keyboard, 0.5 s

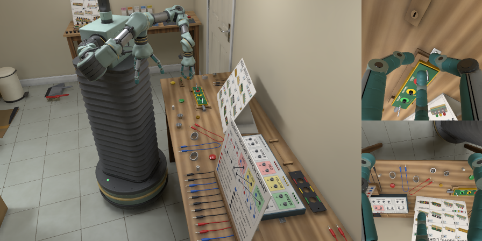R -194 614 1247, 0 100 0, 36 0 93, 142, tips 0 -82 147, 71 41 147, -71 41 147. L 17 920 1796, 0 100 0, 39 0 92, 27, tips 0 21 146, 19 -11 147, -19 -11 147. Base. Camera 1016, -2 58 81, 100 4 0

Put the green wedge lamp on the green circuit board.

L> a38 f22 w59
